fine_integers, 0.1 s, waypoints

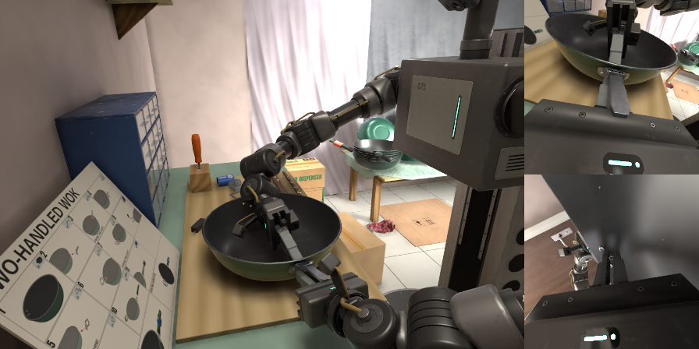R 554 209 77, -19 93 -32, -11 -34 -93, 8. L 547 247 64, 19 -95 -24, -98 -20 0, 7. Base. Camera 695 733 475, -14 -92 -36, -98 17 -5
55405,20940,7741,-19035,-263,2569,768,54658,24651,6351,15488,-12684,12113,685,0,0,0

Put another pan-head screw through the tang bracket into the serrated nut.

55315,21204,7605,-18464,-3927,-28,40,54627,24739,6370,15492,-12682,12117,41,-1,0,3
